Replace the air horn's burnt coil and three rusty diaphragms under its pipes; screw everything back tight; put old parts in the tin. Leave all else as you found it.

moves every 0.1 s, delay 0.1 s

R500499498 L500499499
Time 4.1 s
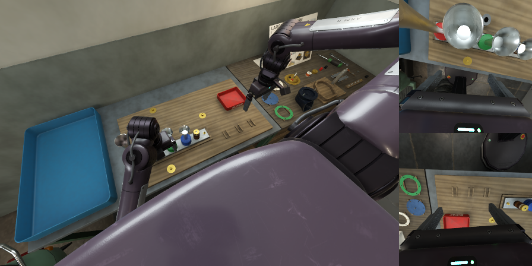C560 R563631365500600500417500445110e601525312 L462642304500600500583500555110e451621221

L500499500501500500500
L500497503503501502500
L501494509507502505500
L504489516512503507500
L509485521517504507500e483498505
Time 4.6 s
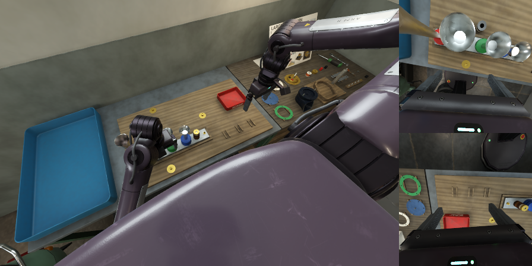C560 R563631365500600500417500445110e601525312 L462640307496600505584500554110e448620221

L516482524521506507500e480497506
L525481523524509507500e474495507
L534481518525512505500e469493508
L544485508524516501500
L551492495520519497500
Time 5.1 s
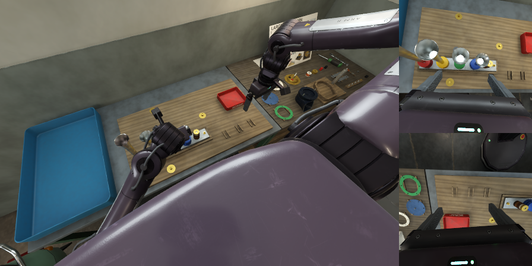C560 R563631365500600500417500445110e601525312 L473631319487588545591493540110e434618225

L555502479515522493500e465486504
L555514461509524490500e464483503
L549526443501524489500e464481501
L539535428493523489500e467481498
L528539416486521490500e472481497
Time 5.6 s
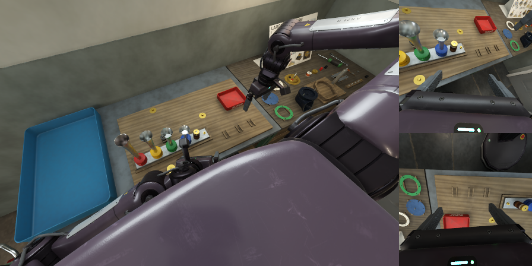C560 R563631365500600500417500445110e601525312 L504637301525575561596473494110e413608228

L520539410482520494500e480485498
L513535410481520498500e488489501
L506530414482519500500e492492503
L498525422484516502500e494493504
L493519434486513503500e496494505
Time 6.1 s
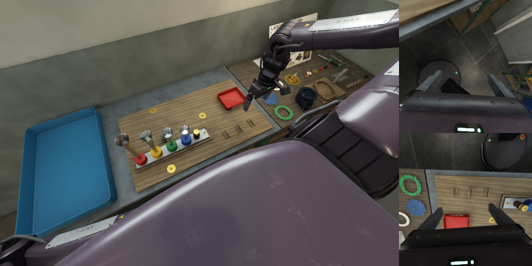C560 R563632365500600500417500445110e601525312 L512657254546586521587461471110e402600228

L491513447488510502500e497495504
L491509461491507502500e498497503
L494505476494504501500e499498503
L498501489e501499503
L500500497e501500502
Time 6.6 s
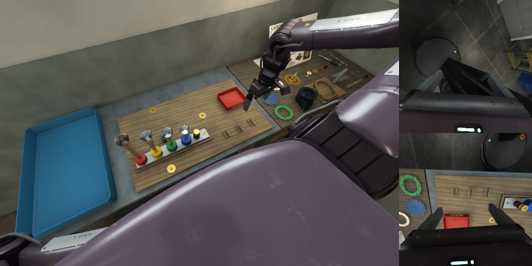C560 R563631365500600500417500445110e601525312 L508662233545590500584458467110e399597229

Le502500501
hold
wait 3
L499500498
hold
hold
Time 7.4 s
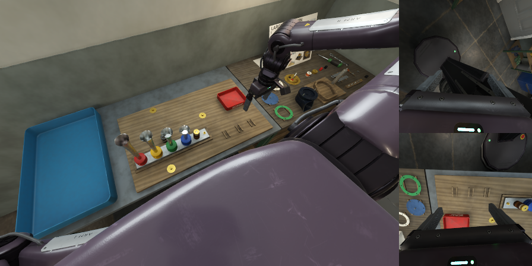C560 R563631365500600500417500445110e601525312 L508662232545589499584458467110e399597229

L500499498
Le502505492
Le503510480
Le504512475
Le505511474
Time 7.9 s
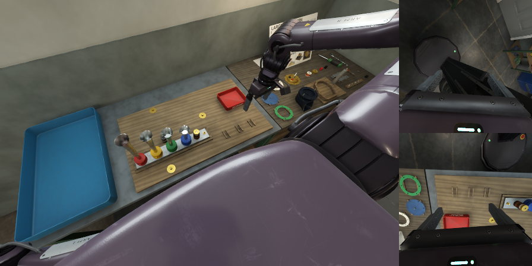C560 R563631365500600500417500445110e601525312 L508662232545589499584458467110e400599224

Le506510478
hold
hold
Le502500498
hold
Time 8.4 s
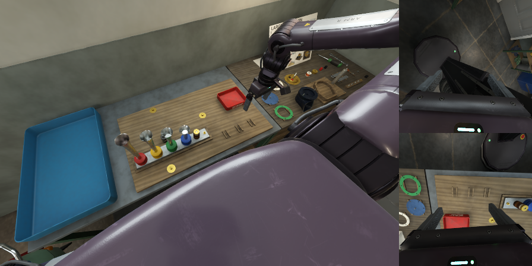C560 R563631365500600500417500445110e601525312 L508662232545589499584458466110e401603216

hold
hold
B501500492
B504499477
B507498459
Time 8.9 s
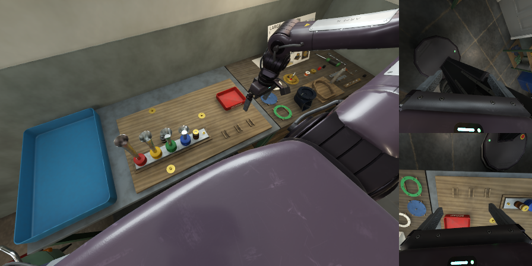C560 R563631365500600500417500445110e600526313 L508662232545589500584458466110e402603214

B509497447
B510496441
B510496444
B508498453
L499500497 B505499468
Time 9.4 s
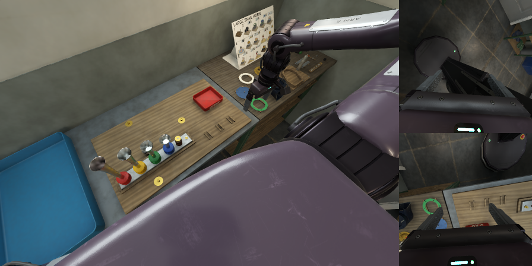C560 R563632365500600499417500445110e601526312 L508662232545590499584458467110e401603215

B502499485
hold
hold
hold
hold
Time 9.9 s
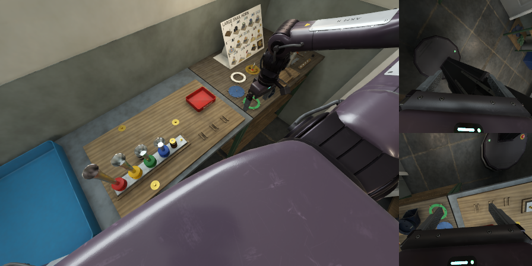C560 R563631365500600500417500445110e601525312 L508662232545589500584458467110e401603215

R492502497503496501460 L487500506500500502460
R482504494505491503460 L473500512500500504460
R474505492508488504460 L461500517500500505460
R470507491509486504500 L453501521500500506500
R468507490510485505500 L451501523500500506460e480476503
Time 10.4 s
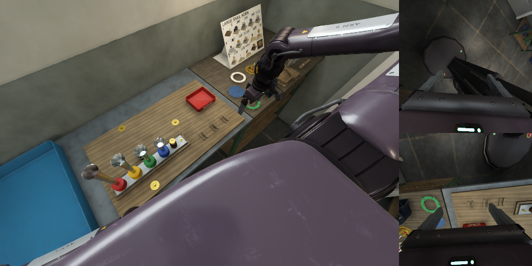C560 R555634363495600508425502433105e601525311 L495662239539592500587463467096e396599215

R468507491510484505460 L451500524500500507473e481476504
R468506491510484505460 L451497524500500508500e483477504
R468506490509485505465 L452492522500500508500
R465506489507485504500 L454484521500500507500
R463507487505486502500 L457478519501500507500e486468510
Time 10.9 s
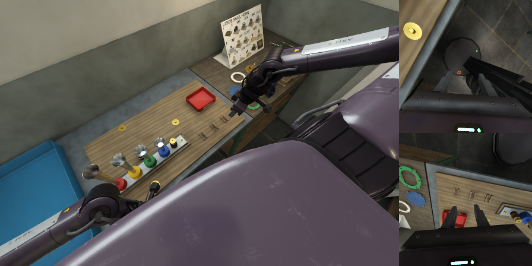C560 R537638358482596522448510415034e603528311 L468659252526596500591475467062e387586215

R466506487502489499500 L466477514501500506500e486463514
R471505488499493497500 L476478510500500505500e489468513
R473504489498494497500e490581503 L480478508500500504500e493470511
R469504487497493496500e475570510 L480474507500500504500e492467510
R462505484497491495500e461559519 L479467506500500505500e493460509
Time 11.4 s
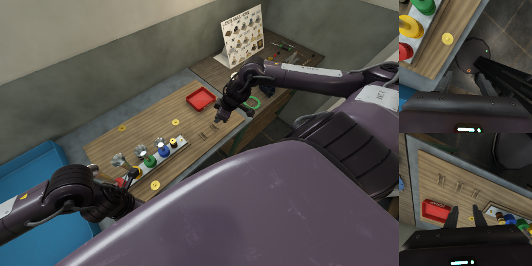C560 R521641353480596520463511408034e603560313 L453648259518598500593484467062e380568220

R458505483497490494500e454538526 L479464506500500505500e495456508
R460504484497491495500e457512530 L481466505500500504500e497457504
R465502486497493496500e461493531 L484468505500500504500e499461501
R467502486497493496500e460487530 L484468505500500504500e501462499
R461503484497491495500e449486530 L480463508500501505500e503456494
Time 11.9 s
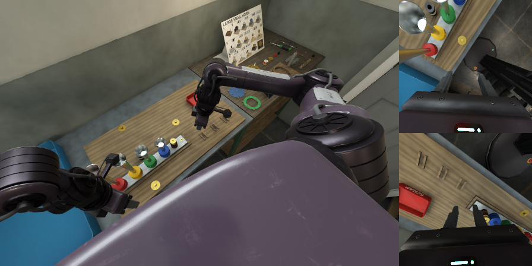C560 R498644344487599510481508402034e582575327 L442628263508600500594492467062e378545222

R455505482496489494500e438486529 L474460511500500506500e507451492
R451505481496489493500e432486523 L469465515499500505500e509455490
R452505482496489493500e433486515 L467474519500500503500e510462490
R462510485497491495500e446487507 L467487523e509471495
R475515489498494497500e461489502 L467497525e507486503
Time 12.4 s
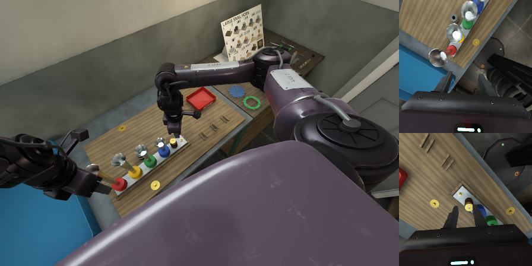C560 R475647336497600502500502400034e549567340 L428611271501600500594499467062e381521217

R489516494499497499500e477492501 L471502524
R497514498e490493501 L477504520
R501508499e496494501 L486507513
R502503499e496497500 L494508506
Re497498500 L499506501
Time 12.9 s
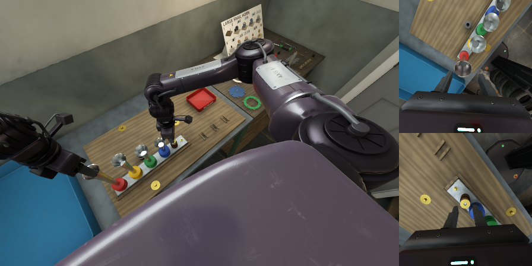C560 R468655333500600500506500400034e538562341 L413612282501600500594499466062e383518219

L500503499
L501501499
hold
hold
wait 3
R502499498 L502499499
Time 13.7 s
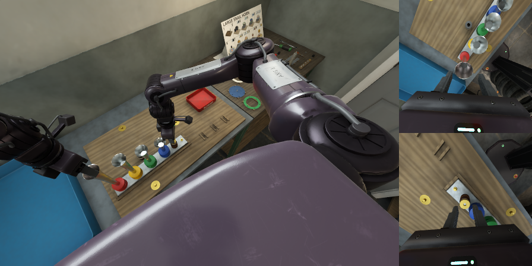C560 R468655333500600500506500400034e537561341 L412614283500600500594500467062e383519220

hold
R501499499
hold
L501499499
R500503500 L500502500500503500500
R499510501 L499509500500509500500
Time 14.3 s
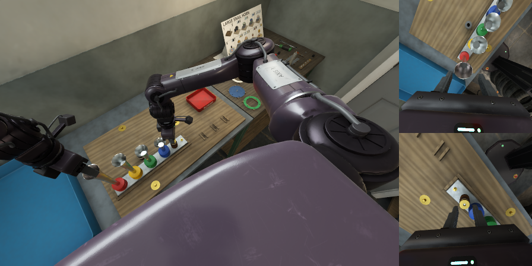C560 R468655333500600500506500400034e537561341 L413614283500600500594500466062e383519220

R499515501 L499514501500512500500
R500516501 L499515501500513501500
R501515501 L500515500500513501500
R501514499 L501515499500512500500
R501510499 L501511499500509500500
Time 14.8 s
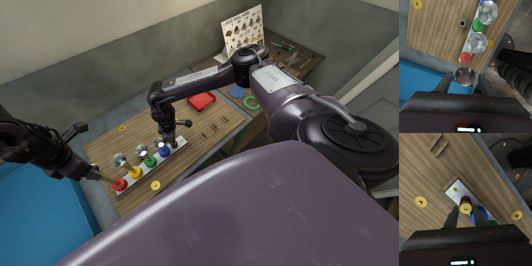C560 R468664334500600500506500400034e536565340 L412623284500600500584500445062e383522223

R501504499 L501504499
R501500499 L501500499500501500500
hold
R501499499500500500466 L501499499500500500460
L501499499500500500460
L501499499500500500460
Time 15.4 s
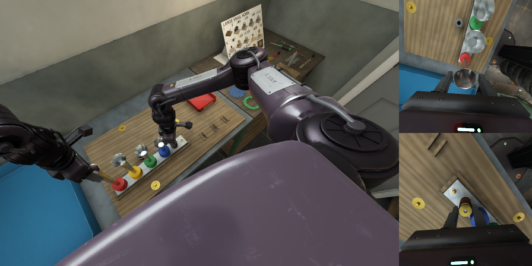C560 R468666334500600500506500400034e535566340 L412625284500600500580500440062e383523224

hold
hold
L502499499500500500460
L502499499500500500490
L502499499500500500490
R501499499500487500500 L502499499500496500490
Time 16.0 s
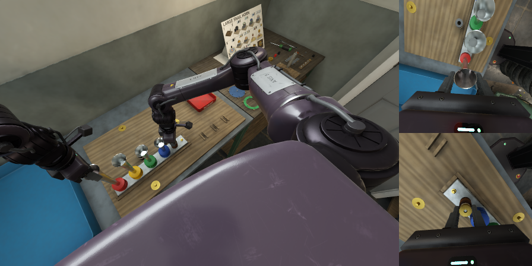C560 R468666333500600500506500400029e535566340 L412625284500600500580500440051e383523224

R501499499500465500500 L502499499500489500500
R501499499500450500500e491487502 L502499499500485500500e500500502
R501499499500446500500 L502499499500484500500
R501499499500446500500 L502499499500484500500
R501499499500446500500 L502499499500483500500
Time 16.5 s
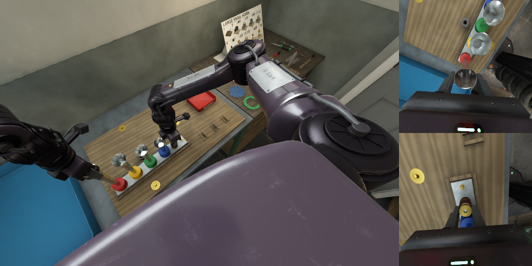C560 R468666334500600500566500425029e533562340 L412625284500600500590500457051e383523224

R501499499500445500500e488486500 L502499499500483500500
R501499499500446500500 L502499499500484500500
R501499499500446500500 L502499499500484500500
R501499499500445500500e490486499 L502500498500483500500
R501499499500446500500 L502500498500484500500e501501503
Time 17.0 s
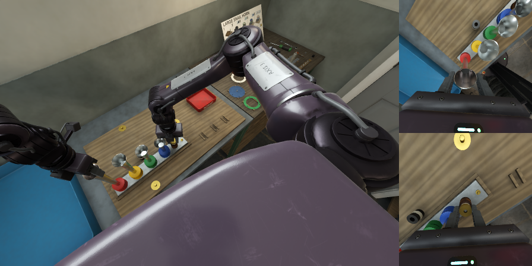C560 R468666334500600500600500509029e529554341 L412625284500600500599500484051e382525223

R501499499500446500500 L502500498500484500500
R501499499500446500500e492491498 L502500499500484500500e500502503
R501499499500446500500e496497499 L502500499500484500500e500503503
R501499499500446500500e496499499 L502500498500484500500
R501499499500445500500e498500499 L502500498500483500500e499504501
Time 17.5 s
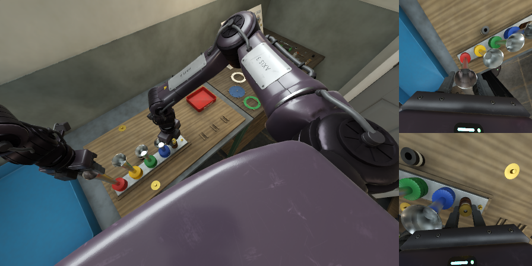C560 R468666334500600500532500595029e525548340 L412625284500600500598500518051e382526223

R501499499500445500500e499502500 L502500498500483500500e499503502
R501499500500446500500e498502500 L502500499500484500500
R501499500500446500500e498502500 L502500499500484500500
R501499500500445500500 L502500498499484500500
R501499500500446500500 L502500498499484500500
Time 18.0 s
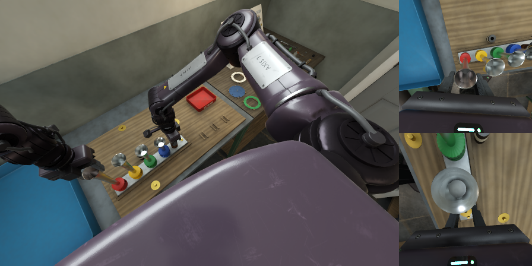C560 R468665333500600500434500575029e525547340 L412624284500600500588500548051e381527222

R501499500500446500500 L502500499500484500500
R501499500499458501510 L502500499500488500511e501499504
R501499500498482502505
L502500499500500500500
hold
